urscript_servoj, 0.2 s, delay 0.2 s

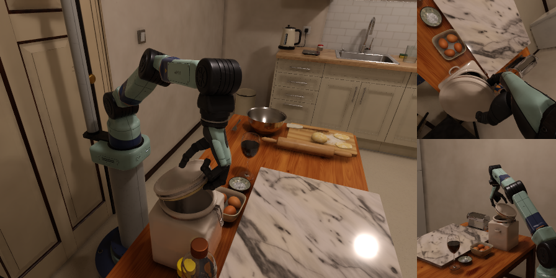R joints 27 55 -29 27 18 95 -56, 551 -408 1031, -57 -27 -77, 77 13 -62, 61, tips 15 9 124, 24 85 125, 6 85 125, -10 40 66, -22 39 59. Camera 756 -889 1410, -30 83 -48, 93 36 3
servoj([0.4672, 0.9638, -0.5032, 0.4779, 0.3086, 1.6499, -0.9788])
rq_move(94)
set_thumb([0.015, 0.009, 0.124])
set_index([0.024, 0.085, 0.125])
set_middle([0.006, 0.085, 0.125])
set_ring([-0.010, 0.040, 0.066])
set_little([-0.022, 0.039, 0.059])

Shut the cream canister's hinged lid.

servoj([0.3330, 1.0470, -0.6228, 0.4922, 0.1639, 1.5770, -0.8168])
rq_move(96)
set_thumb([0.015, 0.010, 0.124])
set_index([0.023, 0.083, 0.125])
set_middle([0.007, 0.085, 0.126])
set_ring([-0.010, 0.040, 0.065])
set_little([-0.021, 0.039, 0.059])
